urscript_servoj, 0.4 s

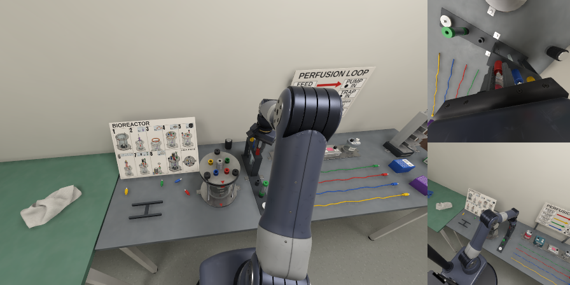R joints 15 41 74 0 65 29, 550 -132 191, 0 0 -100, 70 71 0, 17. Torso joints 533. Base. Head -7 44. Camera 24 144 763, 72 -8 -69, -11 -99 0
servoj([0.2638, 0.7074, 1.2998, -0.0008, 1.1313, 0.5126])
rq_move(215)
set_torso([0.533])
set_base([0.000, 0.000, 0.0000])
set_head([-0.1147, 0.7603])

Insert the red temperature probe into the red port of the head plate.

servoj([0.2631, 0.6273, 1.2125, -0.0007, 1.2970, 0.5131])
rq_move(254)
set_base([0.000, 0.000, 0.0004])
